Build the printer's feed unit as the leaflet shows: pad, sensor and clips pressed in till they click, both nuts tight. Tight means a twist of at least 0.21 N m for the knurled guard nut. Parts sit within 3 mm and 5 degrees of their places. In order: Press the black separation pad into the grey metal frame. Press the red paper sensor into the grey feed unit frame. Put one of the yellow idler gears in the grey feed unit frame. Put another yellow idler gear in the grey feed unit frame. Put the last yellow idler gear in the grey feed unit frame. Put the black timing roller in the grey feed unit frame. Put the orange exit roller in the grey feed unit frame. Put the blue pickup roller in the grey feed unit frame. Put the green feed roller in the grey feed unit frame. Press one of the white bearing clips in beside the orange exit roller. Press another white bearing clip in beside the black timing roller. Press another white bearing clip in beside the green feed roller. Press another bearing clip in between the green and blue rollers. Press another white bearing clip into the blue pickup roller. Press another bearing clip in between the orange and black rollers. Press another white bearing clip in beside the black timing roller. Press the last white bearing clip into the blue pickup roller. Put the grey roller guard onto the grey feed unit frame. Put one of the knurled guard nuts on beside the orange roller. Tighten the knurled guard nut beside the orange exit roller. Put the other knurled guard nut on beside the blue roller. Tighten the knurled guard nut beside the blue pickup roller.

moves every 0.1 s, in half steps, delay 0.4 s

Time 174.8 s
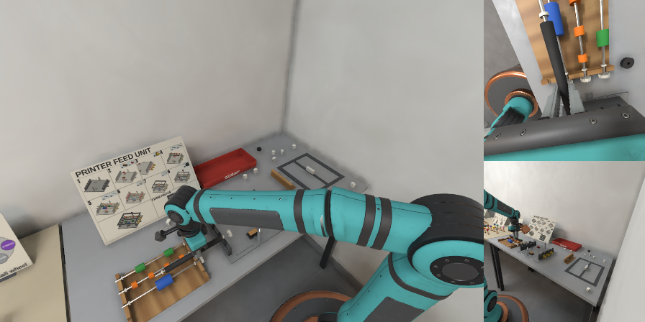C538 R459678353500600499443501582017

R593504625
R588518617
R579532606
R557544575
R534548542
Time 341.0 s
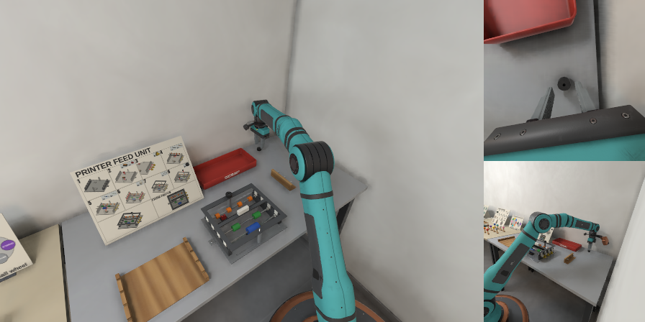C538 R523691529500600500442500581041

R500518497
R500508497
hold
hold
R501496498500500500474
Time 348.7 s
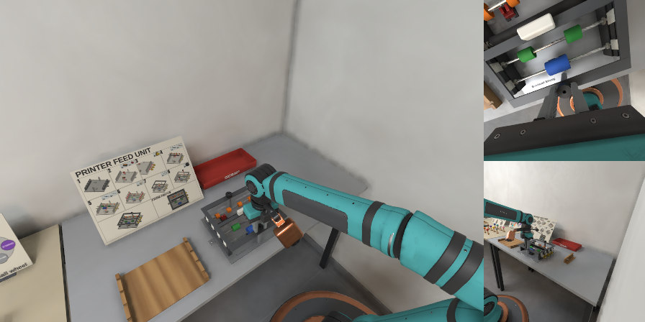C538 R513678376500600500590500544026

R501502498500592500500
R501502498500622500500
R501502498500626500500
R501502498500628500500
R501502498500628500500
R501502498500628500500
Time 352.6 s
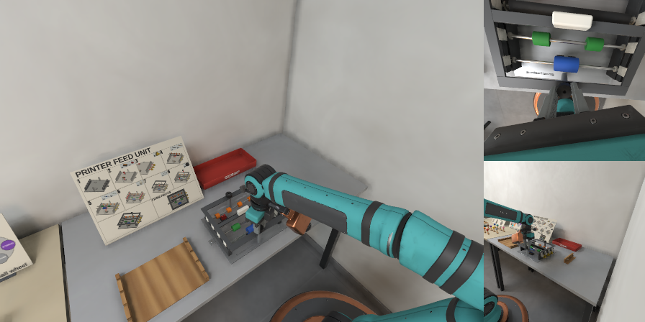C538 R513678376500600500560500580026

R501500498500376500500
R501498498500372500500
R503498500500372500500
R503498500502372501500
R501498498502374501500
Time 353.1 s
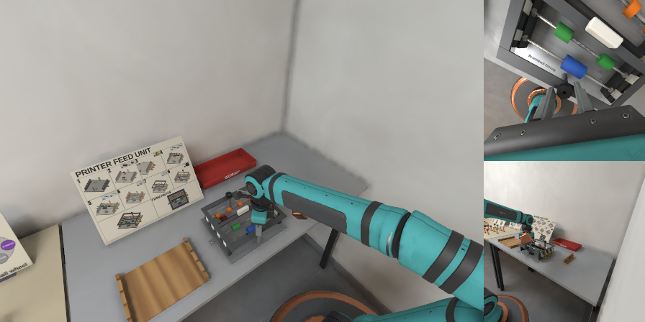C538 R513679376500600500509500600036

R501498498502374501500
R501498498500374500500
R501498498500372500500
R501498498499372502500
R501498498499374502500
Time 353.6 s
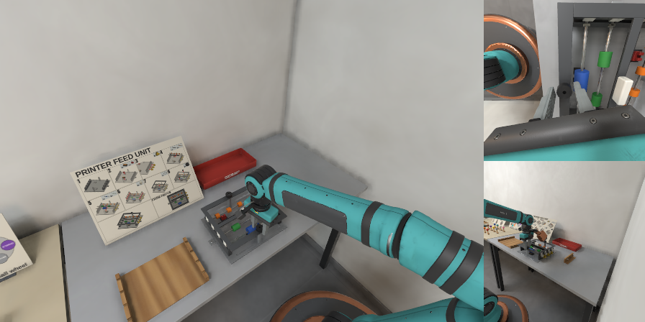C538 R513679376500600500425500566036

R503498500499374502500
R503498500502374501500
R501498498502372501500
R501498498499372502500
R501498498497374500500
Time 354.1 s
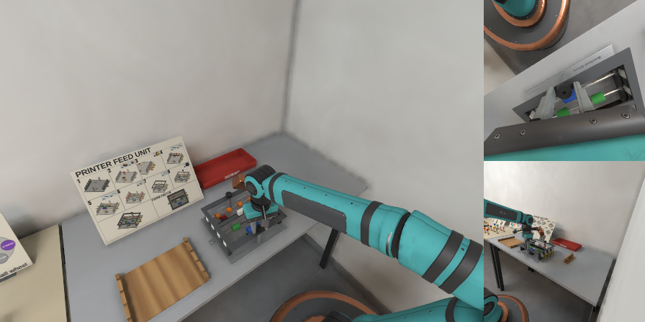C538 R513679376500600500405500469036

R502498501498374499500
R501498498500374500500
R501498498500372500500
R501498498499374502500
R503498500498374499500
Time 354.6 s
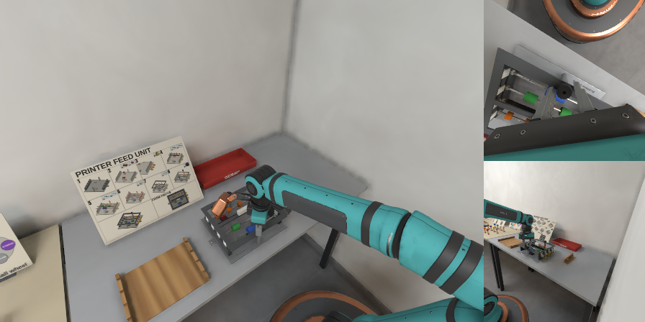C538 R513679376500600500488500401036

R503498500498374499500
R500498500500372500500
R500498500500372500500
R501498498500374500500
R501498498500378497500
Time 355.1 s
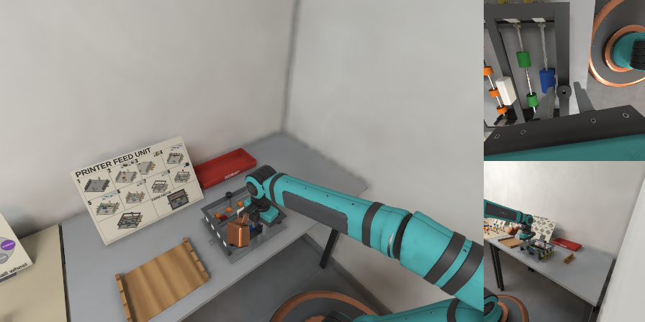C538 R513679376500600500580500439036

R501498498500414497500
R500498500500464500480
R501498498500532500500
R501498498500586500500
R501498498500618500500
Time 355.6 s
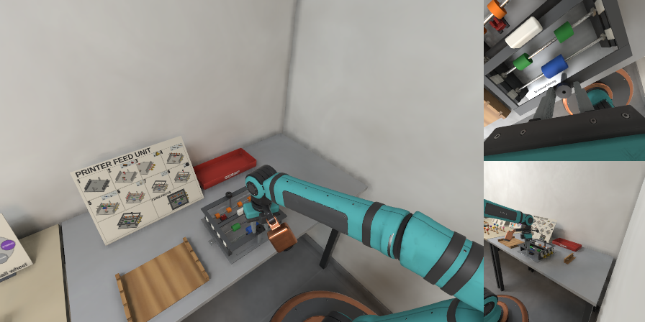C538 R513679376500600500593500536036

R501498498500628500500
R501498498500628500500
R501498498500628500500
R501498498500628500500
R501498498500628500500
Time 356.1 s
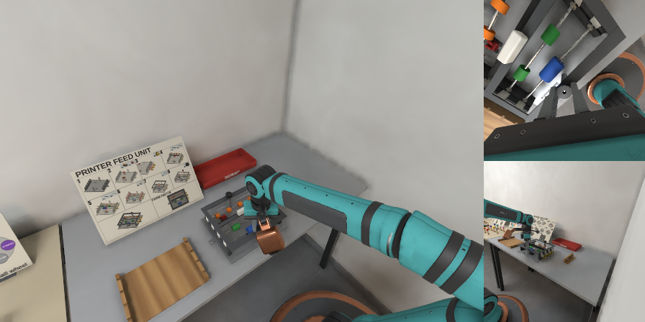C538 R513679376500600500600500491026

R501498498502626501500
R501498498502626501500
R501500498502626501500
R501500498500628500500
R501500498500628500500
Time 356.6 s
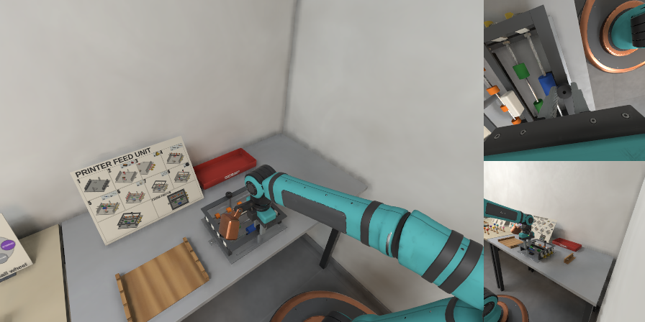C538 R513679376500600499542499409026

R501500498501628498500
R501500498501626498500
R501500498501626498500
R501500498501626498500
R501500498501628498500
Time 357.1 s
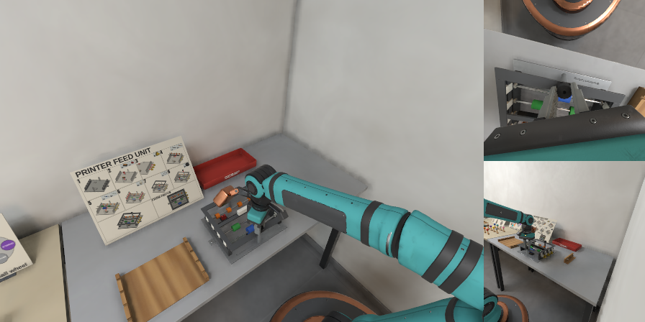C538 R513679376500600499443499418026

R501500498501628498500
R501500498501626498500
R501500498501626498500
R501500498501626498500
R501500498500628500500
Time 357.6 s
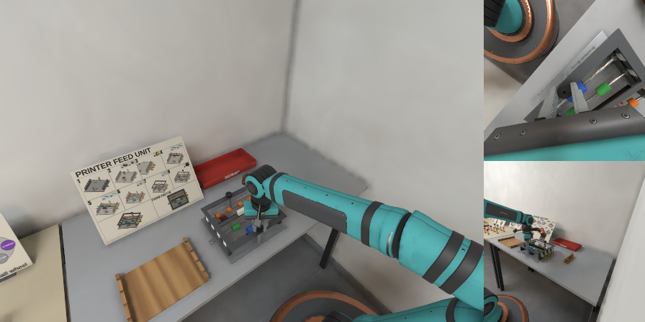C538 R513679376500600499400500507026

R501500498500628500500
R501500498498628499500
R501500498498626499500
R501500498500626500500
R501500498500622500500
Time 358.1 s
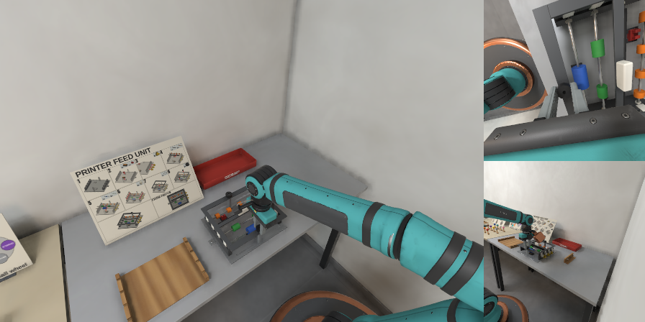C538 R513679376499600500456499590026

R501500498500586500500
hold
R501500498499510502500
hold
hold
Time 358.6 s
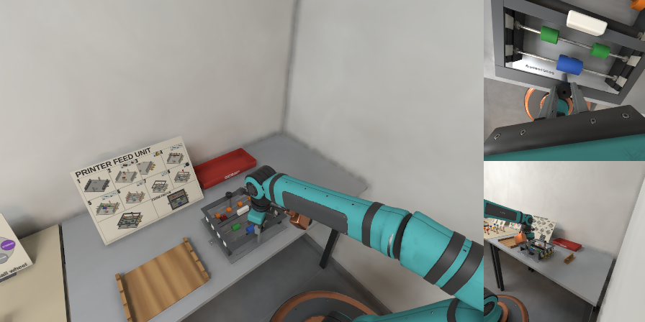C538 R513679376500600501552499585025

R501500498500454500511
R501500498500406500500
R501500498498376499500
R501498498500372500500
R501496498500372500500
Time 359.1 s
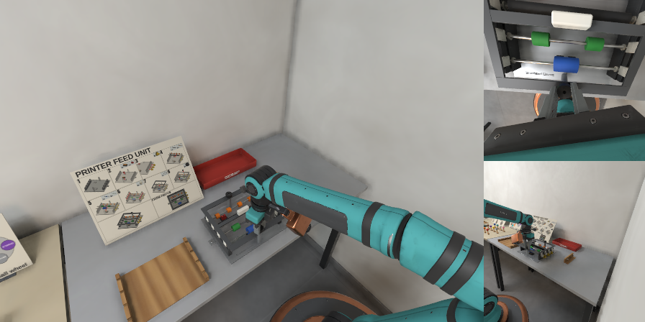C538 R513679376500600501560500580025

R501496498500372500500
R501498498500372500500
R501498498502374501500
R503498500502374501500
R503498500502374501500
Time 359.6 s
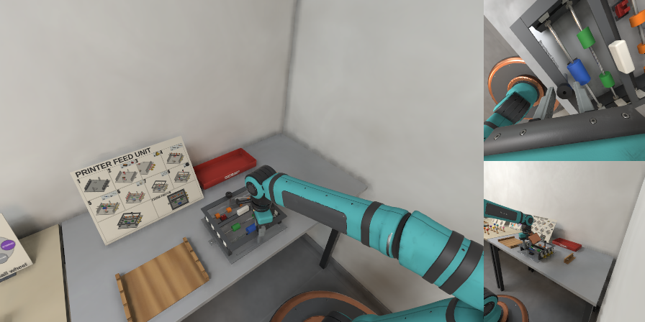C538 R513679376500600500466500594036

R501498498500372500500
R501498498499372502500
R501498498499372502500
R503498500499374502500
R501498498500374500500
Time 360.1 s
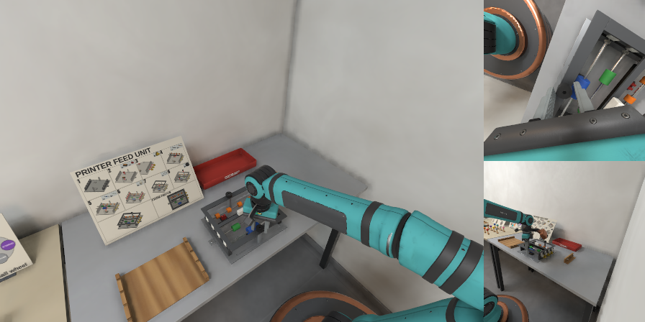C538 R513679376500600500404500529036

R501498498502374501500
R501498498499374502500
R503498500499374502500
R502498501500372500500
R501498498500372500500
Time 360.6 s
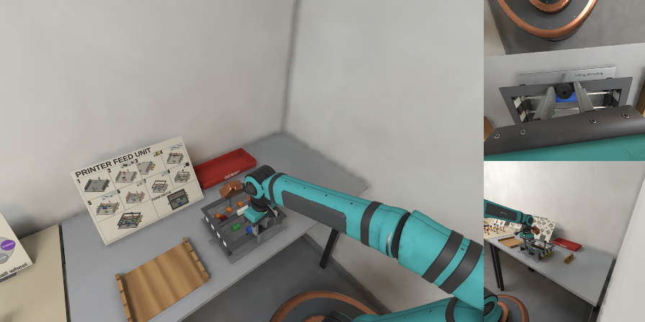C538 R513679376501600500434500425036

R501498498500372500500
R501498498498374499500
R500498500498374499500
R500498500498374499500
R503500500498374499500
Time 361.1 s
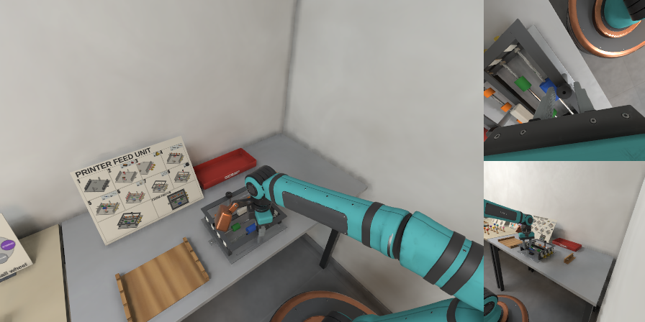C538 R513679376500600501532500405036

R503498500500372500500
R501498498500372500500
R501498498500380500500
R501498498500420500500
R501498498501470498480
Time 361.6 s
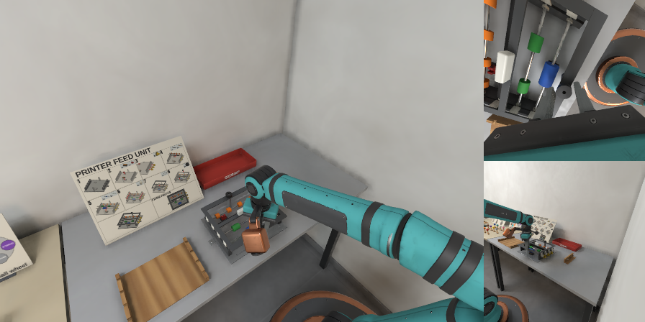C538 R513679376500600500598500479036

R501498498501538498500
R501498498500590500500
R501500498500620500500
R503500500500628500500
R503500500500628500500
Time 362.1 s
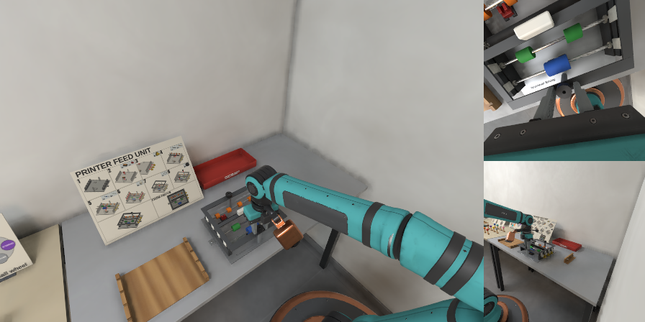C538 R513679376500600500591500542028

R503500500500628500500
R503500500500626500500
R503500500500628500500
R503500500500628500500
R503500500500628500500
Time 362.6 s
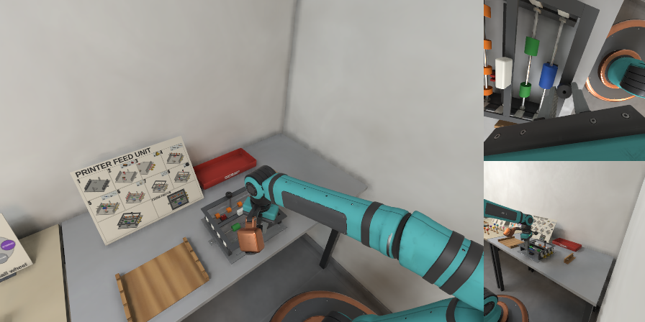C538 R513679376501600500586500450027

R503500500500626500500
R503500500500626500500
R504500498500626500500
R504500498500628500500
R502500497500628500500
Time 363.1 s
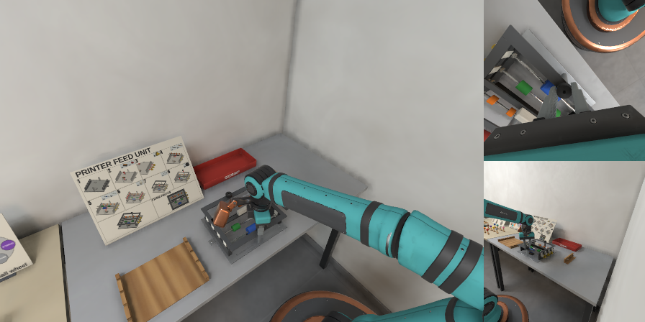C538 R513679376500600500500500400027

R502500497500628500500
R502500497500626500500
R502500497500626500500
R502500497500626500500
R502500497500628500500
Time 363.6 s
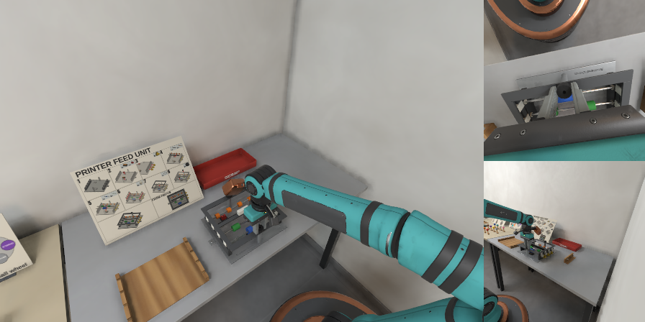C538 R513679376500600499420500440027

R501500498500628500500
R501500498500628500500
R501500498500626500500
R501500498500626500500
R501500498500626500500
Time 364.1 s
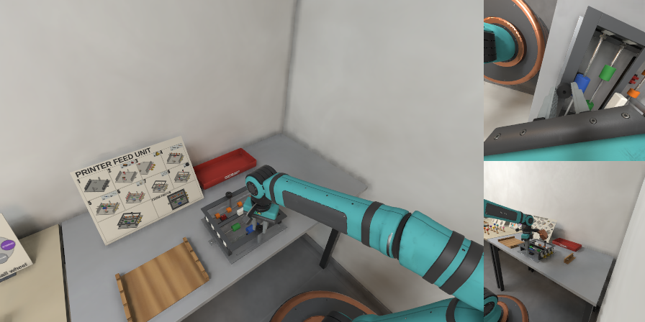C538 R513679377499600500412500548027

R501500498500628500500
R501500498500628500500
R501500498500620500500
R501500498500580500500
R501500498500538500500
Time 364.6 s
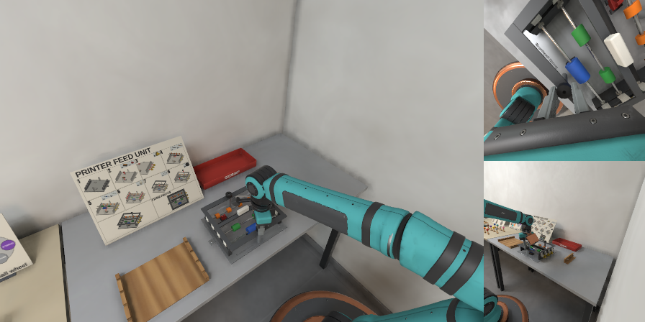C538 R513679376500600500486500599027

hold
hold
hold
R501500498500452500510
R501500498500406500500
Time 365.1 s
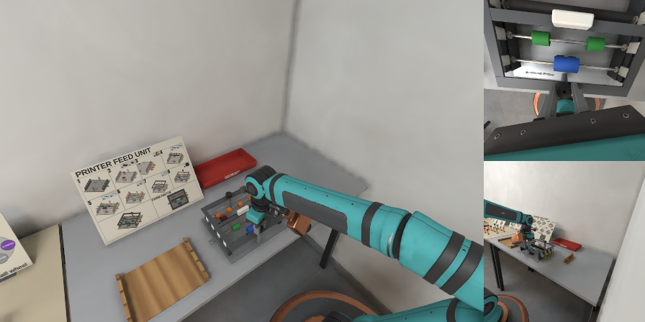C538 R513679376500600500560500580027

R501498498500376500500
R501498498500372500500
R501498498502372501500
R500498500502374501500
R503498500502374501500
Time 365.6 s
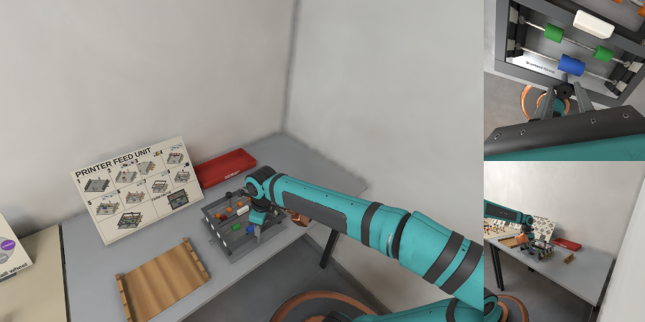C538 R513680376500600500527500596037

R503498500500374500500
R501498498500372500500
R501498498502372501500
R501498498502372501500
R501498498502374501500
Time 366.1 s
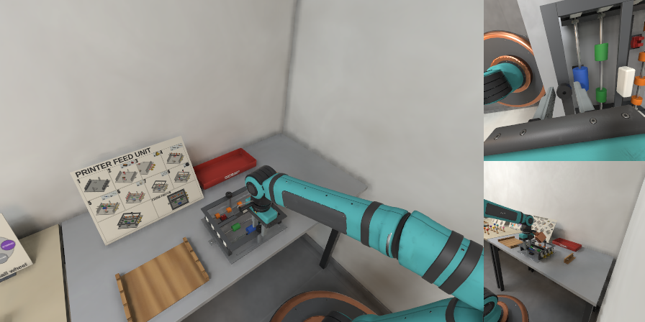C538 R513680376500600500439500579037

R501498498500374500500
R501498498499374502500
R503498500499374502500
R503498500499374502500
R501498498500372500500
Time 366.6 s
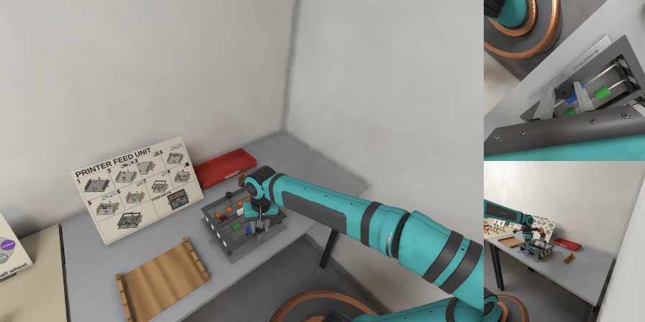C538 R513680376500600500403500477037

R501498498500372500500
R500498500499374502500
R502498501499374502500
R500498500499374502500
R501498498500372500500
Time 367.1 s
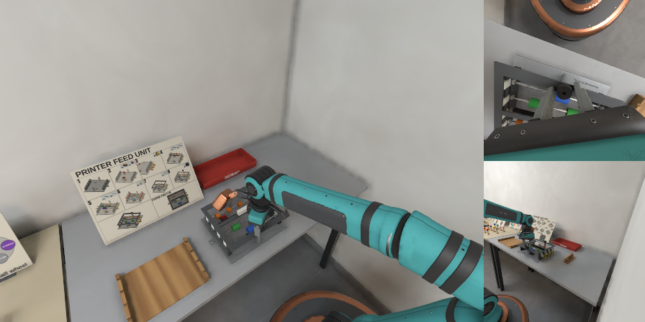C538 R513680376501600500471500404037

R501498498498372499500
R501498498498374499500
R501498498500374500500
R503498500500374500500
R503498500501372498500
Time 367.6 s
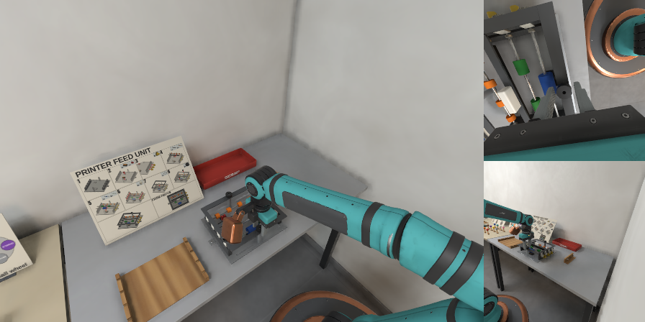C538 R513680376500600500559500419037

R500498500501380498500
R501498498500420500500
R501498498500470500479
R501498498500538500500
R501500498501590498500
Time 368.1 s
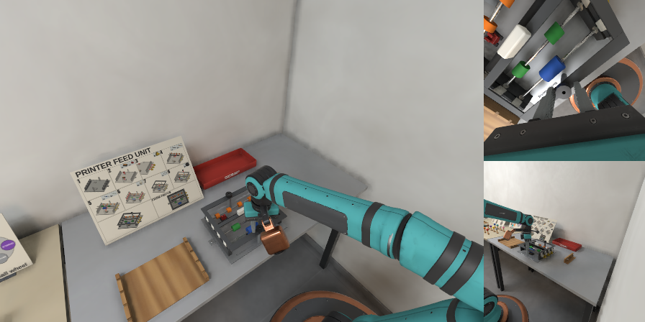C538 R513679376500600500599500510037

R501500498500620500500
R503500500500628500500
R503500500500628500500
R503500500500628500500
R503500500500626500500
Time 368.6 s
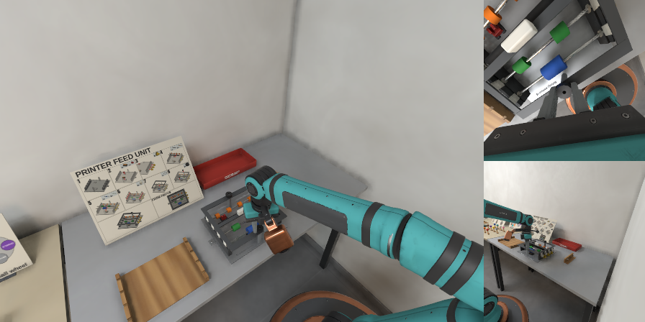C538 R513679376500600500598500520027

R503500500500622500500
R503500500500596500500
R503500500500568500500
R503500500500548500500
R503500500500542500500
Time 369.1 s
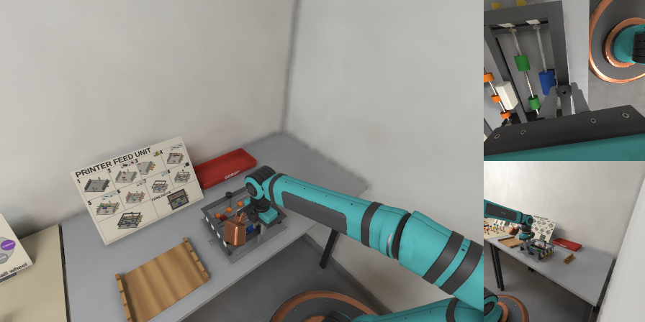C538 R513680376500600500559500419027

R503500500500540500500
R503500500500544500500
R503500500500568500500
R503500500500598500500
R503500500500620500500
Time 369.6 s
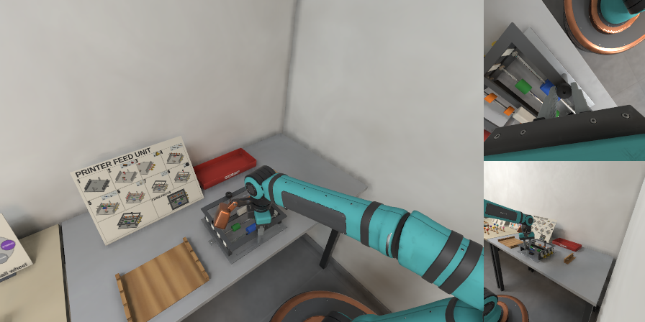C538 R513680376500600500511500401027

R504500498500626500500
R502500497502628501500
R502500497502628501500
R502500497500628500500
R502500497500626500500
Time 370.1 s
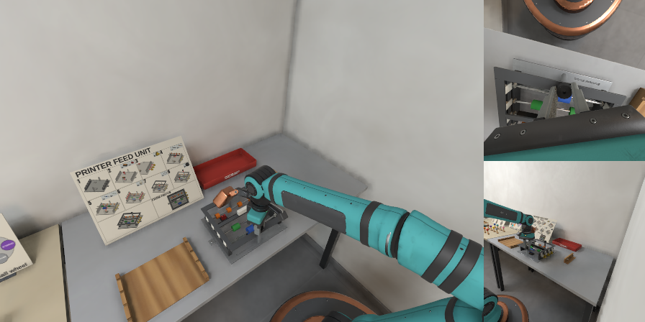C538 R513680376500600500444500417027

R502500497500626500500
R501500498500626500500
R501500498500628500500
R501500498500628500500
R501500498500628500500
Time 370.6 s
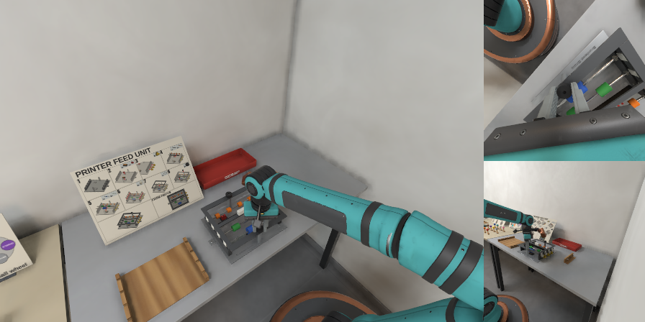C538 R513680377500600500400500497027

R501500498500626500500
R501500498500626500500
R501500498500626500500
R501500498500628500500
R501500498500622500500
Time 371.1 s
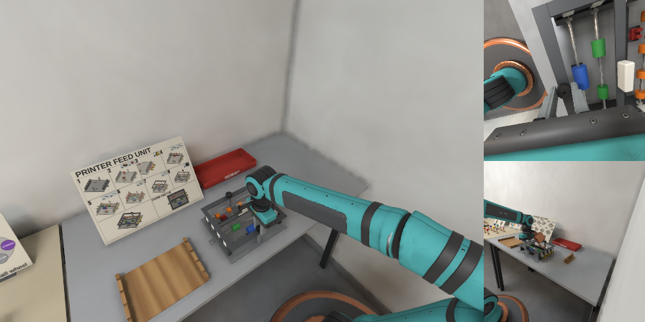C538 R513680376500600500447500585027

R501500498500586500500
hold
R501500498500510500500
hold
hold
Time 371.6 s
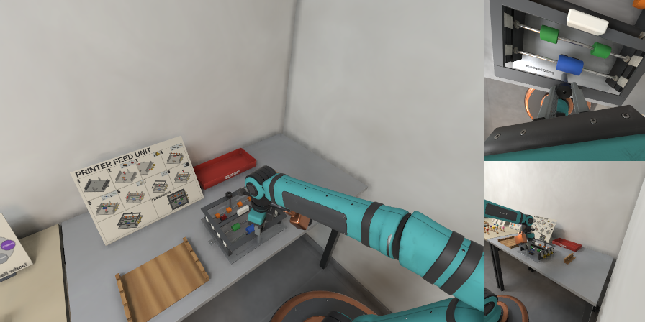C538 R513680376500600500552500585027

R501500498500456500510
R501500498500410500500
R501500498500382500500
R501498498500378500500
R501498498502378501500
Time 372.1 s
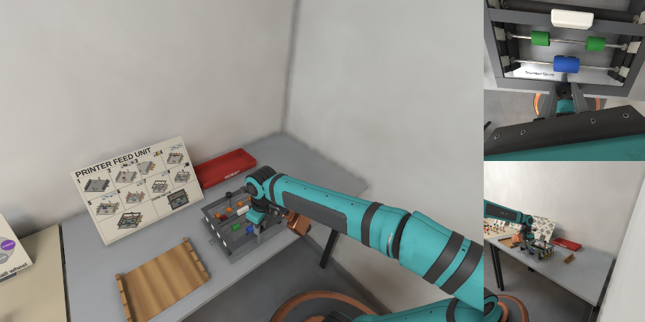C538 R513680376500600500559500580027

R501498498502378501500
R503498500502378501500
R503498500500378500500
R501498498502378501500
R501498498502378501500
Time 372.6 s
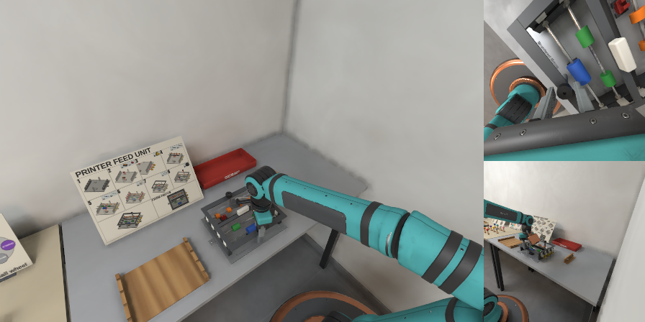C538 R513680376500600499470500595037

R501496498502378501500
R500498500500378500500
R500498500500378500500
R501498498500378500500
R504498498500378503500
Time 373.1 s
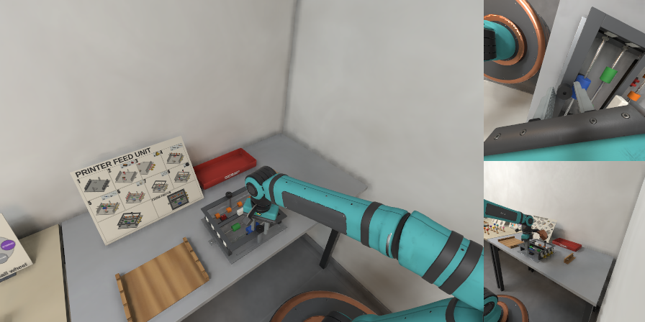C538 R513680376500600500404500527037

R503498500499380502500
R503498500499380502500
R500498500500386500500
R501498498500422500500
R501498498500472500480
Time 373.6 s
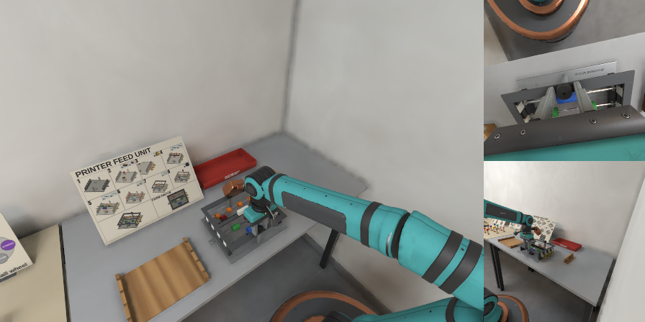C538 R513680376500600500426500433037

R501498498499536502500
R501498498499586502500
R501498498499614502500
R501498498500622500500
R501498498500622500500
